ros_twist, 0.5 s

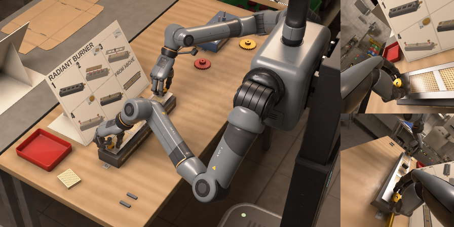R 517 -47 905, 0 0 -100, 11 99 0, 29, tips 17 22 123, 25 66 124, 6 69 124, -14 43 57. L 540 294 903, 0 0 -100, -93 -36 0, 32, tips 16 -22 124, 26 -70 125, 6 -70 125, -13 -40 61. Camera -265 1338 2277, 35 -64 -69, -88 -48 0

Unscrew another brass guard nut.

right_twist: {linear: {x: 0.002, y: 0.001, z: -0.001}, angular: {x: 0.02, y: 0.00, z: -1.74}}
right_gripper: {position: 0.030}
right_thumb: {thumb_x: 0.000, thumb_y: 0.003, thumb_z: 0.000}
right_index: {index_x: 0.001, index_y: 0.002, index_z: 0.000}
right_middle: {middle_x: 0.000, middle_y: 0.000, middle_z: 0.000}
right_ring: {ring_x: 0.001, ring_y: -0.002, ring_z: 0.014}
left_twist: {linear: {x: -0.003, y: -0.003, z: 0.000}, angular: {x: 0.02, y: -0.01, z: -1.75}}
left_gripper: {position: 0.030}
left_thumb: {thumb_x: 0.002, thumb_y: -0.003, thumb_z: 0.000}
left_index: {index_x: 0.000, index_y: 0.000, index_z: 0.000}
left_middle: {middle_x: 0.000, middle_y: 0.000, middle_z: 0.000}
left_ring: {ring_x: 0.000, ring_y: 0.000, ring_z: 0.003}
